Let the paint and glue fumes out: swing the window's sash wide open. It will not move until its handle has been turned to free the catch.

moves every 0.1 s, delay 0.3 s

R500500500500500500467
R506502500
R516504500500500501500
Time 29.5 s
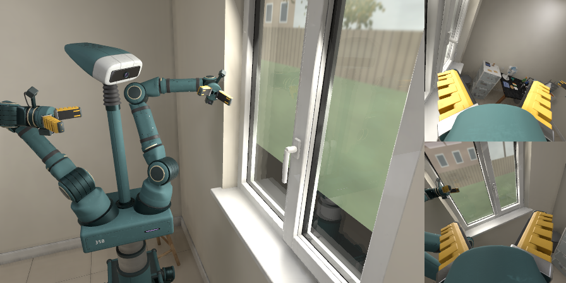C522 R389568470600507500499506400087e297589538 L501569543513507401408464485087e412575581

R527507499
R536509498500499502500
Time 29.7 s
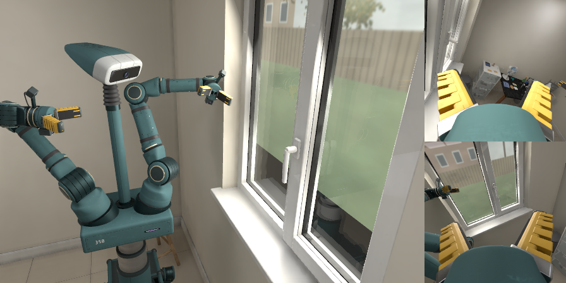C522 R390569470600507500499506400084e297589538 L501569543513507401408464485087e412575581

R544511499499499502500
R550513499499499502500
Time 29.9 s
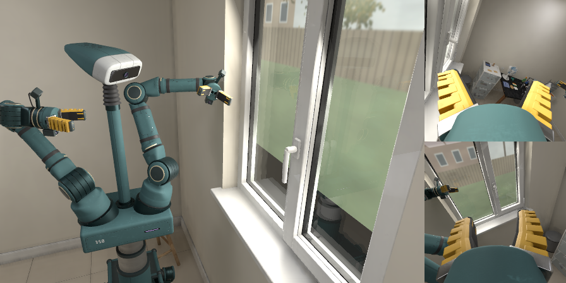C522 R394570470600508500499506400056e298588537 L501569543513507401408464485087e412575581

R553515499499499503500
R553514499499500503500
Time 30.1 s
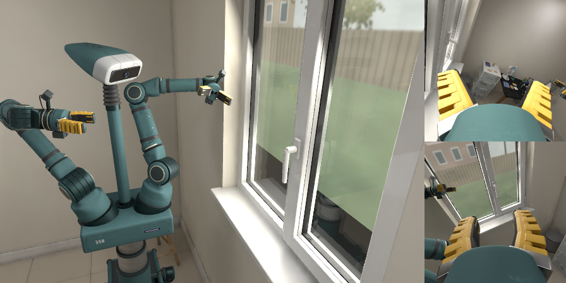C522 R405572469600510501500505400055e301584531 L501569543513507401408464485087e411575581

R553514499499500503500
R553514499
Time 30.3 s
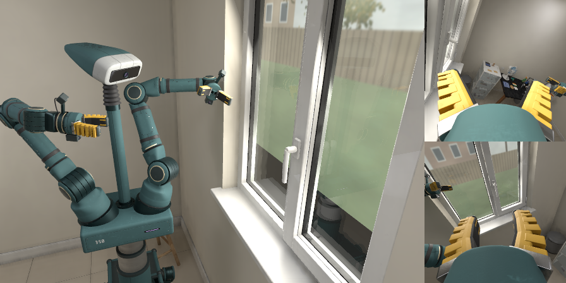C522 R416575469599512502501505400055e306579525 L501569543513507401408464485087e411575581

R553513499500499502500
R553514499500499503500
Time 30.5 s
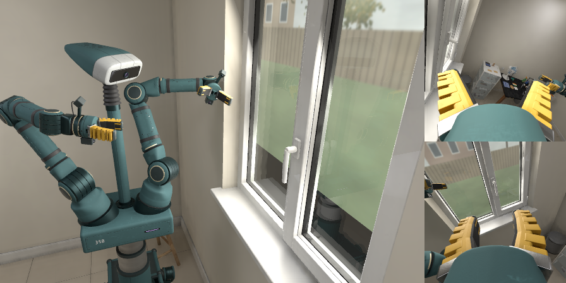C522 R428579469599514502501504400055e312575519 L501569543513507401408464485087e411575581

R553514498499500503500
R553514499499500502500
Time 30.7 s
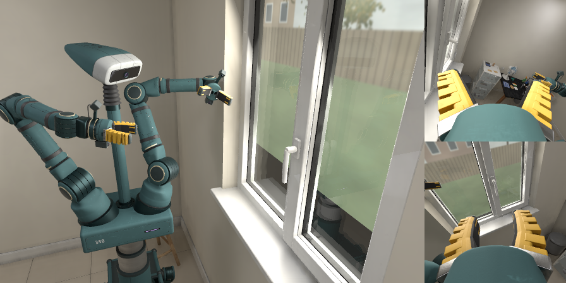C522 R436581469599515502502504400055e315573515 L501569543513507401408464485087e411575581

R553513499499499502500
R554513499499499503500
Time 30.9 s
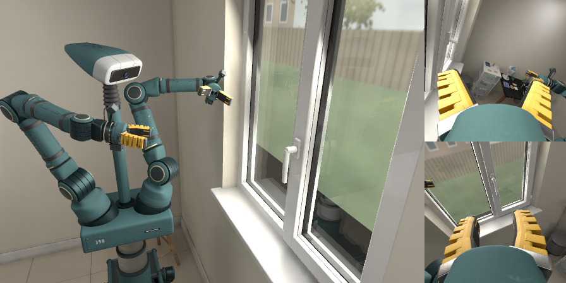C522 R451585469598519503502504400055e328568506 L501569543513507401408464485087e411575581

R553513499499500503500
R554513500499500502500
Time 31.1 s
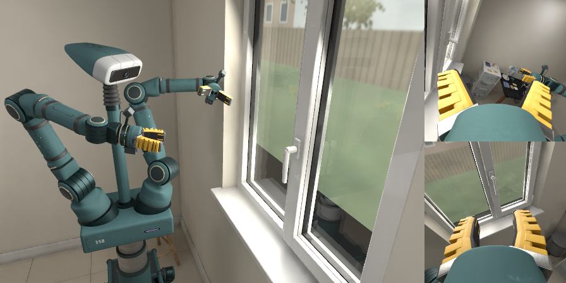C522 R459587469598520503503503400055e333567503 L501569543513507401408464485087e411575581

R553513499499499502500
R553513499500499503500e551505488
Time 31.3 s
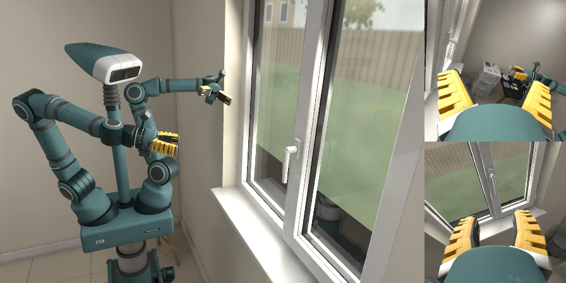C522 R474591469597523504504502400055e348565496 L501569543513507401408464485087e411575581

R553513499500500503500e552507491
R554512501499499503500e552510494
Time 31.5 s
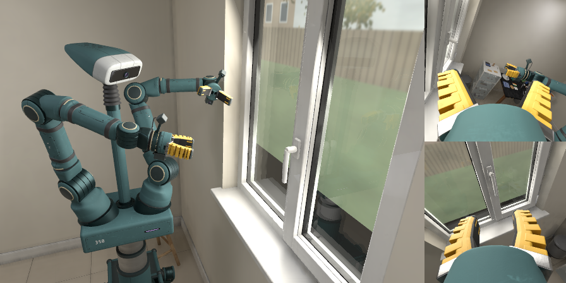C522 R485594469597525505504502400055e359565492 L501569543513507401408464485087e411575581

R553512500499499503500e553512497
R553513500499499503500e554515502
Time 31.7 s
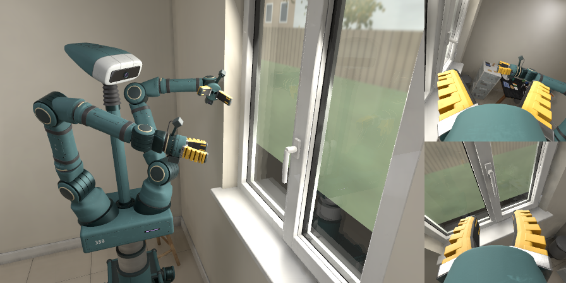C522 R494596468596527505505502400055e365566490 L501569543513507401408464485087e411575581

R553513500499500502500e554518506
R553512501499500503500e555523509
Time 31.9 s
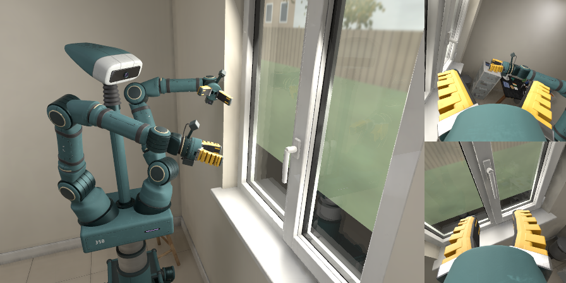C522 R508600469595530506506501400055e382570489 L501569543513507401408464485087e411575581

R553512502499499503500e555528510
R554513502499499502500
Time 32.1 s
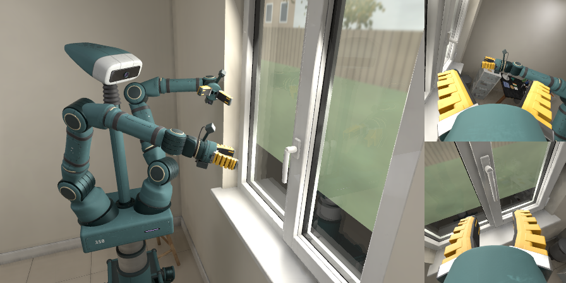C522 R517602469595532507507501400055e388571490 L501569543513507401408464485087e411575581

R552512502
R547511502500501500500
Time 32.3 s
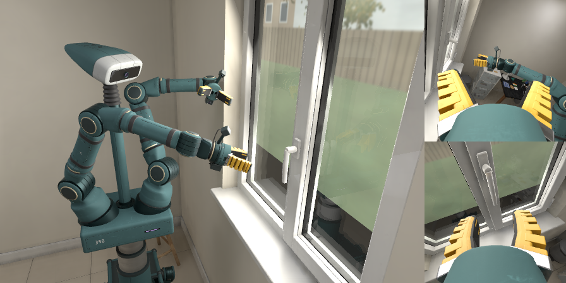C522 R531605470593535507507500400055e406579493 L501569543513507401408464485087e411575581

R540509503
R531507503500500499460
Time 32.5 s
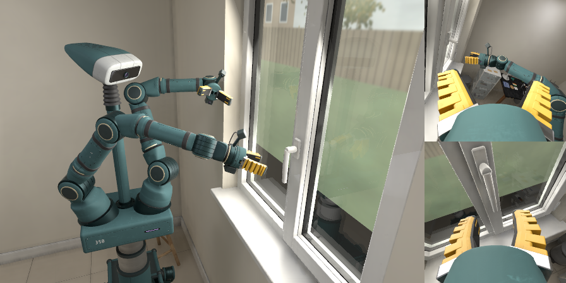C522 R542608470593536507508500400055e417587495 L501569543513507401408464485087e411575581

R523504502500500499460
R517503501500500499460
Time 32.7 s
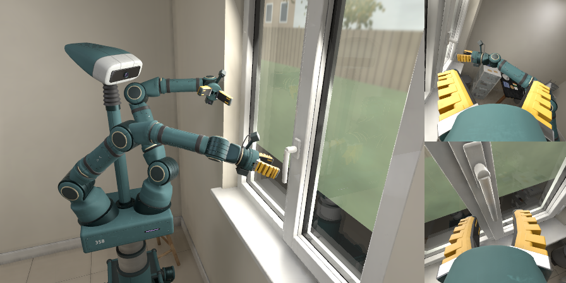C522 R551611471593537507507500400055e427596496 L501569543513507401408464485087e411575581

R510502502
R504501501500500500460
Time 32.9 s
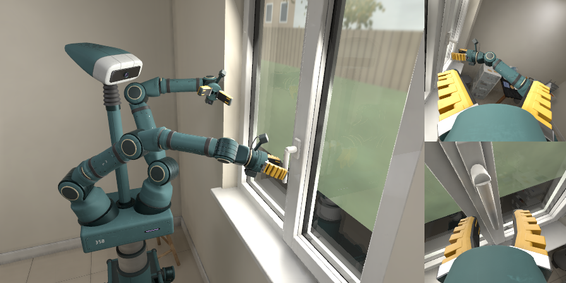C522 R557612472593536507508500400055e432603496 L501569543513507401408464485087e411575581

R501500499500501500479
hold
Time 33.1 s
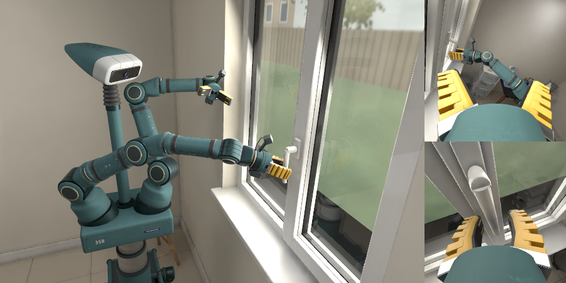C522 R559613472593536508508500400021e435608496 L501569543513507401408464485087e412575581

hold
hold
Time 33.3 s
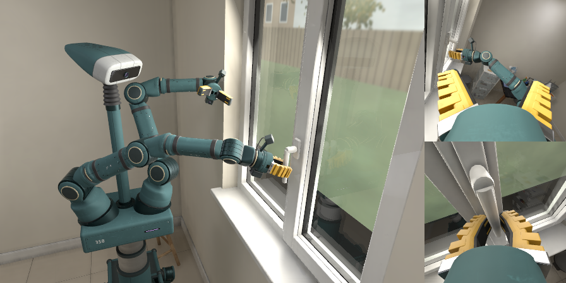C522 R559613473593536508508500400017e435608496 L501569543513507401408464485087e412575581

hold
R502500496499500499500
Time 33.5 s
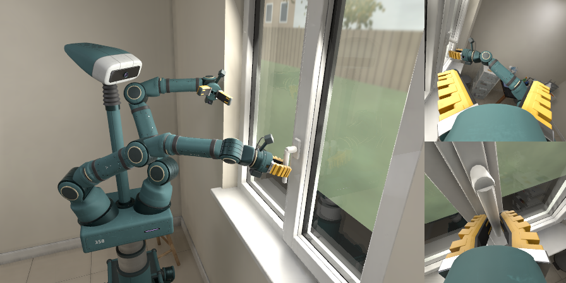C522 R559612473593536507508500400014e435608496 L501568543513507401408464485087e412575581

R502501493496500498500
R502501488492501497500
